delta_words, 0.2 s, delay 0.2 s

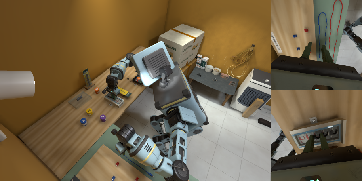R -168 978 853, 0 100 -1, -83 0 56, 22. L -33 865 346, -1 100 0, 77 0 64, 34. Base. Camera 1827, 2 72 70, 100 -3 0

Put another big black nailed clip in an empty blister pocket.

R up 2 open 12 B500500500
